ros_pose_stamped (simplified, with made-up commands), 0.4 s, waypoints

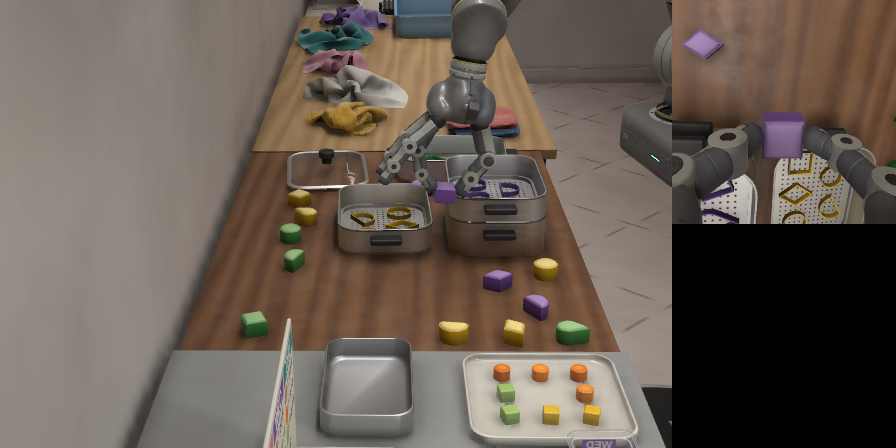R 535 90 164, 20 9 -98, 97 -15 18, 30, tips 0 -28 176, 30 104 171, 0 25 178, -30 105 171. Base. Camera 972 1703 788, -14 -91 -39, -99 16 -2
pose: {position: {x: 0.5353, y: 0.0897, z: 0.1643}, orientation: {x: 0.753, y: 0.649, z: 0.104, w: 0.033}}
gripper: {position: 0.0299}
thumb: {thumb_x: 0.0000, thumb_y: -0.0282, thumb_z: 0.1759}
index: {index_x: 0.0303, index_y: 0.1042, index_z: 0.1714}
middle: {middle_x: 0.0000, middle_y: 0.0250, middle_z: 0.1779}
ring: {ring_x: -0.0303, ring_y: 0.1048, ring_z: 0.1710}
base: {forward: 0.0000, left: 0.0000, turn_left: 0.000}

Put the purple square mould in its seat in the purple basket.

pose: {position: {x: 0.4612, y: 0.0193, z: 0.1539}, orientation: {x: 0.667, y: 0.735, z: 0.116, w: 0.031}}
gripper: {position: 0.0150}
thumb: {thumb_x: 0.0000, thumb_y: -0.0238, thumb_z: 0.1749}
index: {index_x: 0.0303, index_y: 0.1042, index_z: 0.1713}
middle: {middle_x: 0.0000, middle_y: 0.0181, middle_z: 0.1760}
ring: {ring_x: -0.0303, ring_y: 0.1045, ring_z: 0.1713}
